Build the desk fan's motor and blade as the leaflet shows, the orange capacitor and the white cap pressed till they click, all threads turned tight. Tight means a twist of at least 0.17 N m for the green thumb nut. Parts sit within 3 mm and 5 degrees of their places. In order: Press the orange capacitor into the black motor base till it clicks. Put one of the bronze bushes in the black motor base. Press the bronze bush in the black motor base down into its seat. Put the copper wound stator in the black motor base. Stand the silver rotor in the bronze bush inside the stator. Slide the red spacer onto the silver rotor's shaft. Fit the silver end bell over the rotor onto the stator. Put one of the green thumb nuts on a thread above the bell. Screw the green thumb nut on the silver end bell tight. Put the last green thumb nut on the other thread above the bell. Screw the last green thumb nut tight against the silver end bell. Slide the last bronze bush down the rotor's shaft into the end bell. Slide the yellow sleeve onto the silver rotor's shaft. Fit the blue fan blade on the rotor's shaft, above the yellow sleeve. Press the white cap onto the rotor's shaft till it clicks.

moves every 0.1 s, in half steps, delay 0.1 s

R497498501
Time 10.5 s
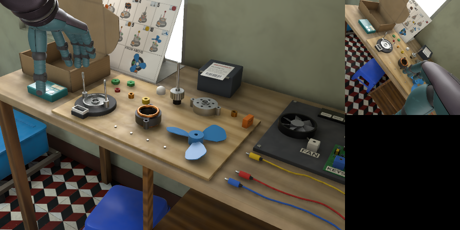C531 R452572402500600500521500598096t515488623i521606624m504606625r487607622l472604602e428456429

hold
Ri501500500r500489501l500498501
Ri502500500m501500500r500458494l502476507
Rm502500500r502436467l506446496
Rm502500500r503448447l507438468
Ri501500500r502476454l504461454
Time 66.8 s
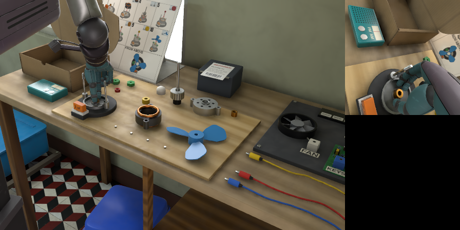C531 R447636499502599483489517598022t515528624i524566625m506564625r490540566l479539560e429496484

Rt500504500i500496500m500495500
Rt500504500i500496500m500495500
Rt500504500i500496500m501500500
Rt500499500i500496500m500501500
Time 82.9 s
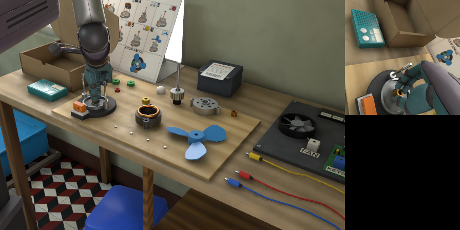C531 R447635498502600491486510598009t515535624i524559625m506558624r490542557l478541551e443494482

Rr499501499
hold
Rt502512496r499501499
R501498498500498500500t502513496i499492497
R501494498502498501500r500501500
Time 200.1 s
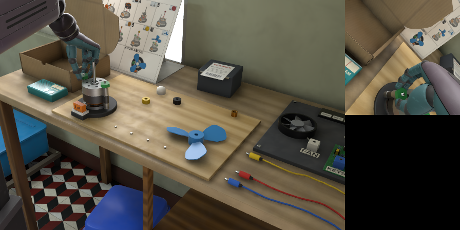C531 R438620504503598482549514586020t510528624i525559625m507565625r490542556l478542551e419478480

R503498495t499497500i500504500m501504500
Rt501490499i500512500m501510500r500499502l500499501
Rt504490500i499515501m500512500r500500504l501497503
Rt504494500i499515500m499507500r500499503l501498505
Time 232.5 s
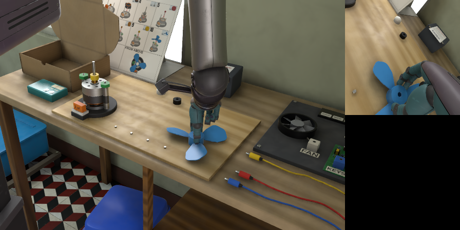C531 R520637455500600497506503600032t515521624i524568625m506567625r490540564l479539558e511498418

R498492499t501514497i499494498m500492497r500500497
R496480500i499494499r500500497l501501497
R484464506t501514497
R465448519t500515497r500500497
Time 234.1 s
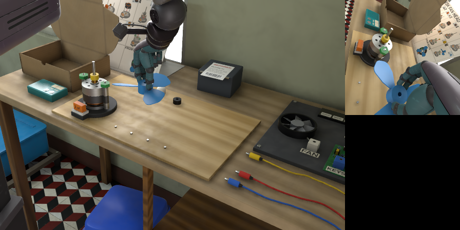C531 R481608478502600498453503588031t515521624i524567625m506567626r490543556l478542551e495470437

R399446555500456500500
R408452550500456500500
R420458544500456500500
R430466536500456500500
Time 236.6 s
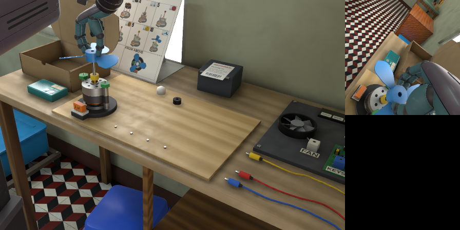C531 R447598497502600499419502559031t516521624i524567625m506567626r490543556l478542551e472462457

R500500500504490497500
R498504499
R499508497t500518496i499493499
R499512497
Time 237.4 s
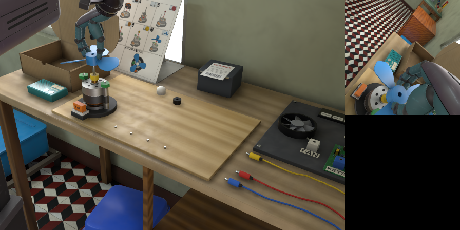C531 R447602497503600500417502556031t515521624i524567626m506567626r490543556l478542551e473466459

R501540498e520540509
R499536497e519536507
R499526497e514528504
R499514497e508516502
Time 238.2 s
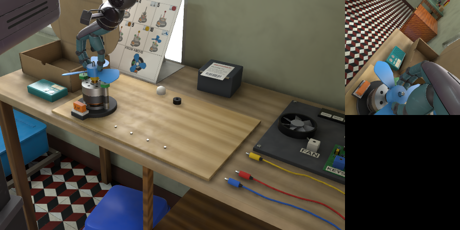C531 R447609497503600500417502556031t515521624i524567626m506567626r490543556l478542551e477473460

R501496498t500499500i500499500m500499500
R501486498t500498500i500502500m500502500
R503474499t500497500i500505500m500505500
R516460508t500491499i500513499m500513499r500499502l500499501
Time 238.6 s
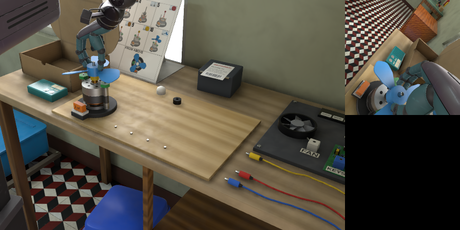C531 R447608497503600500417502556036t515518625i524569626m506569626r490543556l478542551e476471460

R532454517t500492500i500512500m500513500r501497503l500500503
R543466522500508500500t500496500i500508500m500508500r500498506l500499503
R544484523500518500500t500501500i500502500r500499504l501498506
R543500522500528500500m501500500
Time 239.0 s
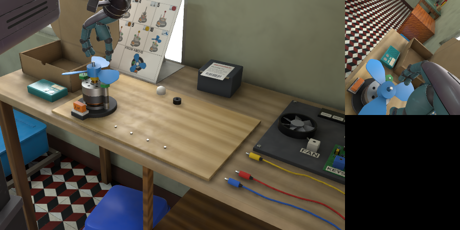C531 R453602501503600500419502559054t515512624i524581626m506581626r490540561l478540555e473466459

R543510522502538501500r500501504l500500503e535516481
R544516523501542503500l500500502e543524478
R552520526502546501500r500500502e547530475
R559526530502546501500r500500502
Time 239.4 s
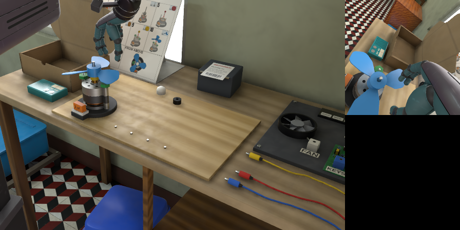C531 R461604505502600500435501576052t515513624i524580625m507581626r490541565l478540559e479469456

R564530534502546501500r500499501
R567534536502546501500l501500501
R571536537502546501500
R569536537504544502500
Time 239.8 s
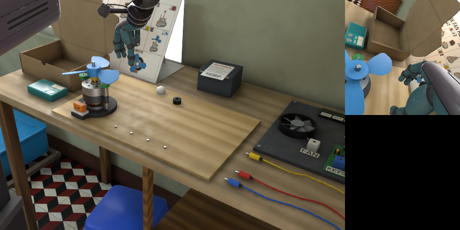C531 R474611512501600500461500592052t515513624i524580625m507581626r490540566l479539560e486477454

R565534535504544502500
R561534531502546501500
R551532528502546501500
R544530523502546501500
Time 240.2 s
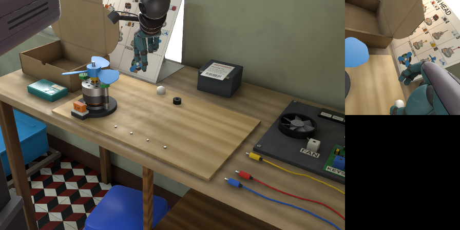C531 R483616517500600501483499599052t515513624i524580625m507581626r490540566l479539560e490485453

R541530521502542501500
R540532523503532499500
R542540524503522499500
R543556522
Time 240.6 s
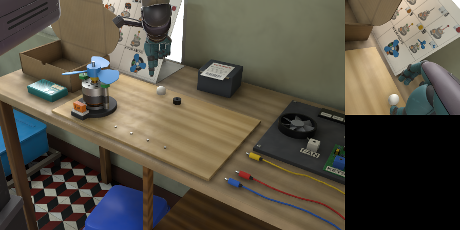C531 R490622521500600502504498600052t515513624i524580625m507581626r490540566l479539560e486490459

R539570520500504500500
R527566513
R514550504
R504528500
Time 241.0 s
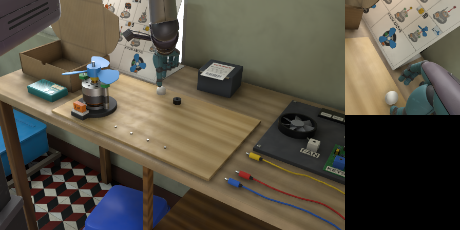C531 R495633524500600501506499600052t515513624i524580625m507581626r490540566l479539560e490503456

hold
hold
hold
hold
R496512498t500505500i500495500m500494500
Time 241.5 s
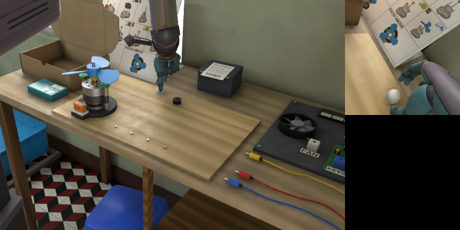C531 R495635524500600502505498600052t515513624i524580625m507581626r490540566l479539560e490505456

R496526498
R496534498501500498500i500495500
R498530499t500504500i500495500m500494500
R499518497t500504500i500495500m500494500
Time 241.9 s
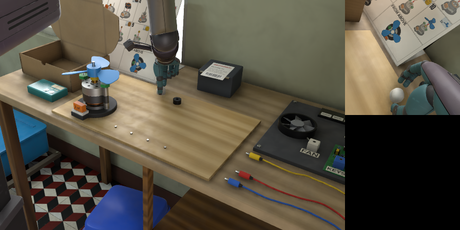C531 R495640524500600502505498600039t516519624i524574625m507573626r490540566l479539560e489509457

Ri500495500m500494500
Rt499504500i500495500m500494500
Rt499504500i500495500m500494500
Ri500495500m500494500
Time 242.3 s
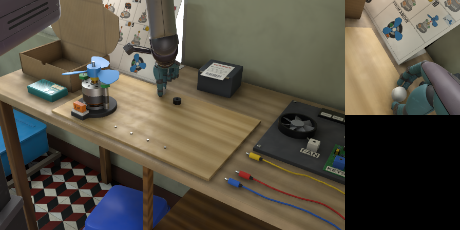C531 R495641524501600502505498600029t515523624i524567625m507565626r490540566l479539560e489510457

Rt500505500i500495500m500494500
Rt500505500i500495500m500494500
Rt500501500i500495500m500499499
R498500499i500495500
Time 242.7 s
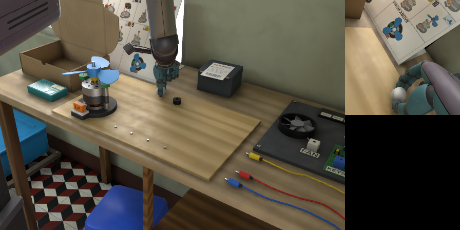C531 R495641524501600502505498600025t515523625i524563626m507562626r490540566l479539560e489510457

Rt500505499i500499499m500496498
Rt501510498i499498499m499493498r500500499l500500499
Rt501512498i499498499r500500497l500500497
R498494499t501513497i499496499
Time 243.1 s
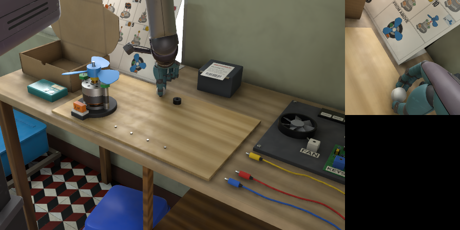C531 R495641524501600502505498600023t515523625i524562625m506561626r490540565l479539559e489510457

R498482499t501513497m500494498r500500497
R489464495t501513497i499495498r500500497l501501498
R474442486m500493497l501501498
R455428474r500500497l501501498
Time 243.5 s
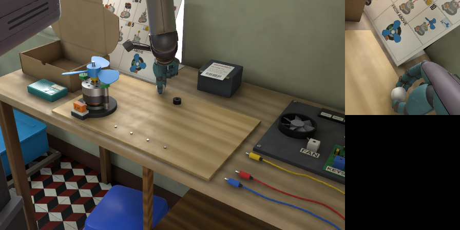C531 R494636524501600502505498600022t515525624i524562625m506562626r490540561l479540556e488505459

R438422462t500513497m500492497r500500497l500500498
R426420455500498500500
R415420450r500501497l500500498
R410420447
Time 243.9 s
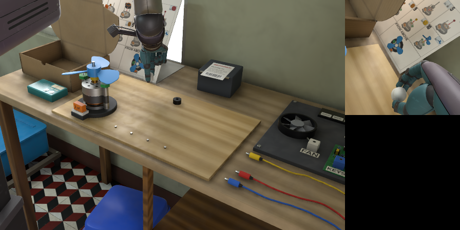C531 R480621516501600503505497600022t515524624i524562625m507562626r490540558l479540553e478487464

R406420445499498502500
R406422445r499501499l500501498
R406422445
R406426445498498499500
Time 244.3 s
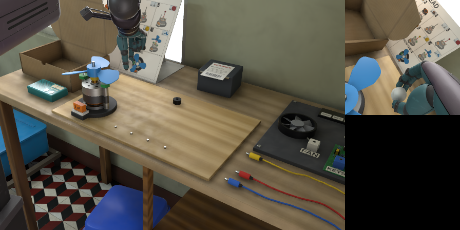C531 R464608507500600502504498600022t515524624i524562625m507562626r490541556l478541551e467471466

R408430446498496499500r500502499
R415446450
R428470455
R447494467
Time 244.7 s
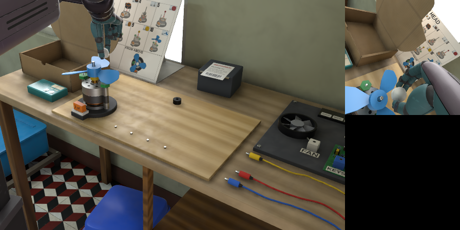C531 R452599500501600502502498600022t515524624i524562625m507562626r490543556l478541551e455461466

R470514479
R489518490
hold
hold
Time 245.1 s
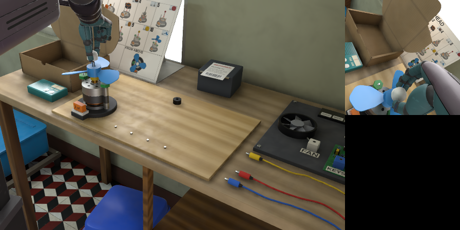C531 R448602497501600502502498600022t515524624i524562625m507562626r490543556l478541551e453463469

R501500498
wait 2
R500500500496500498500
R502502501493500497500
R502504501493500497500
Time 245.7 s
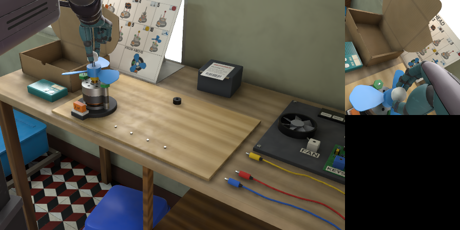C531 R448602498501600501502499600022t515524624i524562625m507562626r490543556l478541551e452463469

R500508500
R499512497
R501514498
R501516498
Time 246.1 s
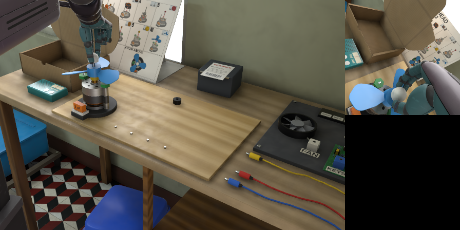C531 R448604498502600498502502600022t515524624i524562625m507562626r490543556l478541551e451464470

R501516498
hold
hold
R499502497
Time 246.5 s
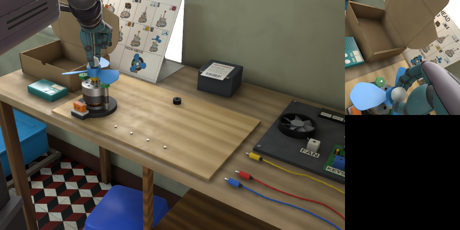C531 R448606498502600498502502600022t515524624i523562625m507561626r490543556l478541551e451466471

hold
Rt499514497m499493498
hold
Rt501525492i499490497m499488495r500499501l500500501
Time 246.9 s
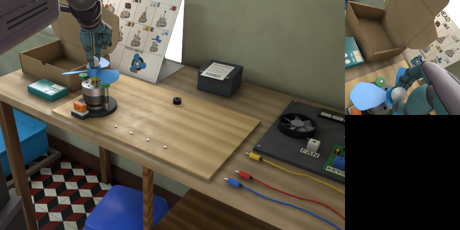C531 R448606498502600498502502600022t514524624i523562625m506561626r490543556l478541551e451466471

Rt504540483i497482493m499480490r500499502
Rt506548475i496478490m499476486r500500501
Ri496478490m499475486
R501506498i498476490m500476487r500501499
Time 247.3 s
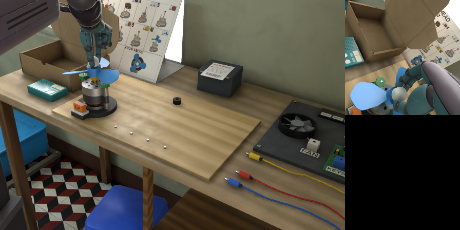C531 R448606498502600498502502600020t515527624i518563625m505560625r490543557l478541552e451466471

R502510496i502474489
R502518496t503546476i501474489l500500499
R500524496
R500530496t505546476i499475490m500477487
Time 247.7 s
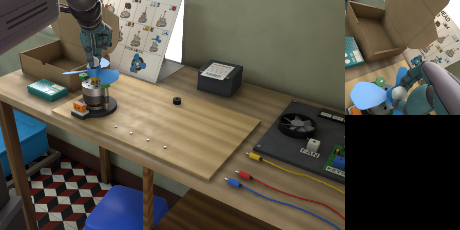C531 R448607498502600498502501600019t517527624i523562625m505559625r490543556l478542551e451467472

R498532495
R496534494i493479491
hold
R498528490
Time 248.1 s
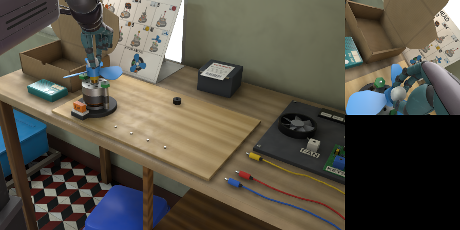C531 R448607499502600500503500600017t513526624i528558624m506558624r490543556l478541551e451468472

R500518491
R500510491
R499500493
R499496493
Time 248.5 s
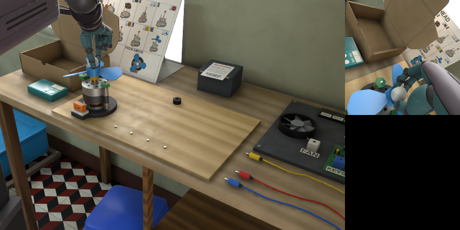C531 R448607498502600499502501600018t513526624i528559624m506558624r490543556l478541551e451467471

hold
hold
R500498496
hold
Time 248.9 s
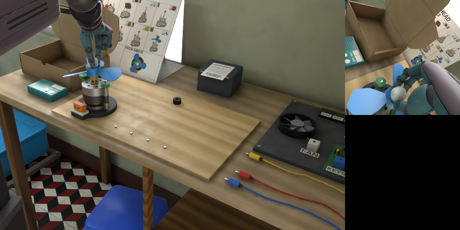C531 R448607498502600499502501600018t514526624i528559624m506558624r490543556l478541551e451467471

R500498496498500499500
hold
hold
Rt505537485i494484493m499483491
